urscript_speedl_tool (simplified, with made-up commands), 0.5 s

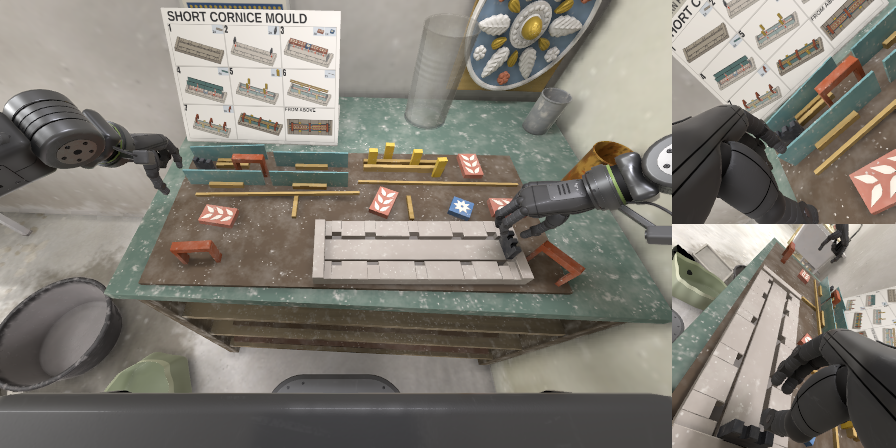R 310 409 259, -6 100 2, -97 -6 23, 22, tips 13 22 104, 19 56 105, 5 57 105, -9 34 55, -18 33 47. L -314 393 375, 1 100 -1, -6 0 -100, 37, tips 13 -5 105, 13 -72 106, 5 -37 62, -8 -34 56, -18 -33 50. Base. Head 0 56. Camera 1254, 0 83 56, 100 0 0

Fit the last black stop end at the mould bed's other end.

right: speedl(in_tool([0.033, 0.055, -0.050, 0.09, -0.02, 0.66]), a=5)
right: rq_move(184)
right: set_thumb([0.000, 0.000, 0.000])
right: set_index([0.000, 0.000, 0.000])
right: set_middle([0.000, 0.000, 0.000])
right: set_ring([0.000, 0.000, 0.000])
right: set_little([0.000, 0.000, 0.002])
left: speedl(in_tool([-0.003, -0.096, 0.018, 0.01, 0.01, -0.68]), a=5)
left: rq_move(139)
left: set_thumb([0.000, 0.000, 0.000])
left: set_index([0.000, 0.000, 0.000])
left: set_middle([0.000, 0.000, 0.000])
left: set_ring([0.000, 0.000, 0.000])
left: set_little([0.000, 0.000, 0.000])
set_base([0.000, 0.000, 0.000])
set_head([0.00, 0.00])
